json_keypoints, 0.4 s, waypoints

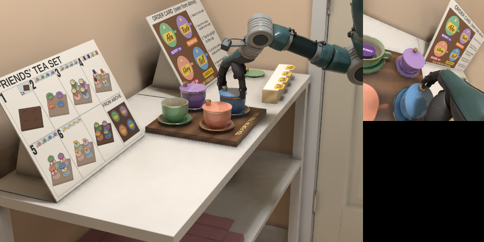R 421 -246 870, -1 0 -100, 73 -69 -1, 79, tips 15 0 124, 24 94 125, 6 95 125, -10 42 58, -22 41 52. Base. Camera 141 1422 1433, 24 -90 -36, -97 -25 -2
{"arm": {"points": [422.3, -245.1, 989.5, 384.5, -211.4, 869.9, 456.7, -279.8, 869.2], "thumb": [15.3, -0.1, 124.1], "index": [24.0, 93.9, 125.5], "middle": [6.2, 94.7, 125.2], "ring": [-10.2, 42.2, 57.6], "little": [-21.7, 41.1, 52.3]}, "base": [0.0, 0.0, 0.000]}

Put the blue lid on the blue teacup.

{"arm": {"points": [422.1, -245.3, 991.5, 382.4, -209.5, 871.8, 459.0, -282.2, 871.2], "thumb": [15.2, -3.1, 124.1], "index": [24.1, 98.3, 125.5], "middle": [6.3, 99.0, 125.3], "ring": [-10.3, 40.8, 57.6], "little": [-21.2, 40.7, 52.5]}}
